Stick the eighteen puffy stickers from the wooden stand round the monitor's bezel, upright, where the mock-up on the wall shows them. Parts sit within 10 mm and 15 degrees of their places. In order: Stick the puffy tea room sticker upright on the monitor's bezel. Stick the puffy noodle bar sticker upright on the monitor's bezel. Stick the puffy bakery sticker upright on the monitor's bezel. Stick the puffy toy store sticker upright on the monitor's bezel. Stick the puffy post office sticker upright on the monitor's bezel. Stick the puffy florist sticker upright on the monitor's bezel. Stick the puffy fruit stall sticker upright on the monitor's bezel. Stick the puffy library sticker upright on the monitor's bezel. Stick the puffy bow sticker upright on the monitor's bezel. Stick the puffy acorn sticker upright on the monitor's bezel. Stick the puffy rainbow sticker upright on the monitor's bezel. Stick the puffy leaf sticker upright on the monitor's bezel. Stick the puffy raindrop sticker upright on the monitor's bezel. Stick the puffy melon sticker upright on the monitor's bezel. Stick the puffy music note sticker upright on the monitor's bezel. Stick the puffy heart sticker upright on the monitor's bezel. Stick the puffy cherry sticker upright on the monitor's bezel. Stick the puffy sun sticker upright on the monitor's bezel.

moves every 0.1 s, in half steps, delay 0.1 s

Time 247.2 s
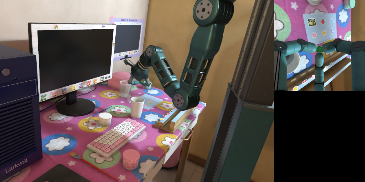C522 R508591518506571570585460533013t500484637i513507637m487507637e558579443

R399468443528458489500
R401468441528460489500
R404468437530460489500
R405466433530460489500
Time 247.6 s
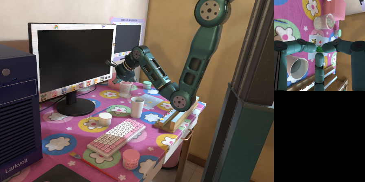C522 R485584505488554583569444546013t500484637i513507637m487507637e553579441

R407466432530462489500
R407464430530464489500
R410464428530464489500
R412464427530464489500
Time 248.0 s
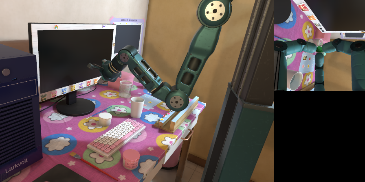C522 R464575490468535588550428548013t500484637i513507637m487507637e545578439

R412462425530464489500
R414462425530464489500
R417462423533464488500
R417460423533466488500
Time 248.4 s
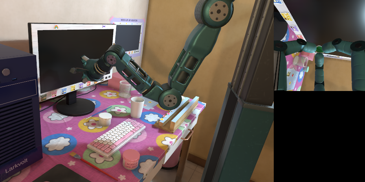C522 R444567474447519583531413539013t500484637i513507637m487507637e536575435

R417458421532466490500
R417460423532466490500
R417462430533468488500
R420466440531470487500
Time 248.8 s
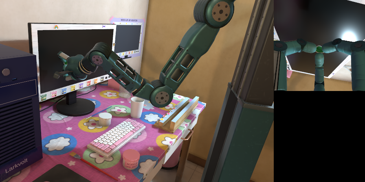C522 R425558457428505570515404522013t500484637i513507637m487507637e524570430

R424472461528474489500
R428480483525478488500
R441488501518484489500
R455494510514488492500
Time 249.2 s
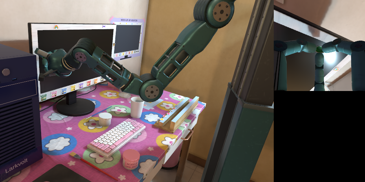C522 R409552449417499556504400503013t500484637i513507637m487507637e515563428

R476498510
hold
hold
hold
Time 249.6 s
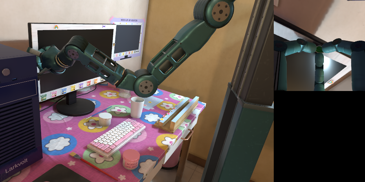C522 R404551451415498553501400499013t500484637i513507637m487507637e513562429

R498500502
R493500505
hold
hold
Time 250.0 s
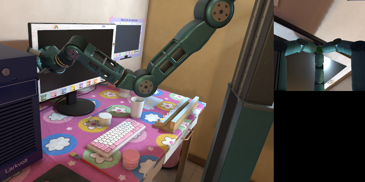C522 R403551451415498553501400499013t500484637i513507637m487507637e512562429

hold
Rt500503499i496496497m504496497
Rt500505497i493494494m507494494
Rt500508495i490492491m510492491
Ri490492492m510492492
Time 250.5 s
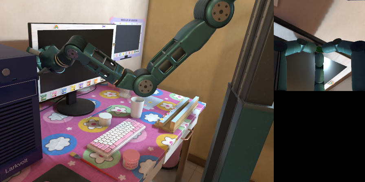C522 R403551451415498553501400499013t500485637i513507637m487507637e512562429

R497500504i490492492m510492492
R495498505i490492492m510492492
R495498503i490492492m510492492
Ri490492492m510492492
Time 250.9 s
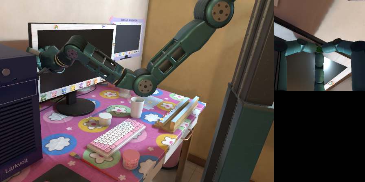C522 R403551451415499553501400499013t500485637i513507637m487507637e512562429

Ri490492492m510492492
Ri490492492m510492492
R498500502i490492492m510492492
Ri490492492m510492492
Ri490492492m510492492
Ri490492492m510492492
R500500500i490492492m510492492
Ri490492492m510492492
Ri490492492m510492492
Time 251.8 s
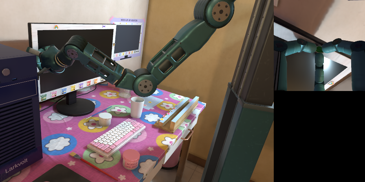C522 R403551451415498553501400499013t500485637i513507637m487507637e512562429

Ri490492492m510492492
Ri490492492m510492492
R498500502t500504498i495496497m505496497
R495500503t500499500i499500500m500500501
Ri501501500m499501500
Rt500498500
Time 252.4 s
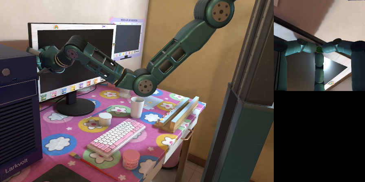C522 R403551451415498553501400499014t500484637i513507637m487507637e512562429

R498500502500498500500t500499500
R500500500
Rt500499501
hold
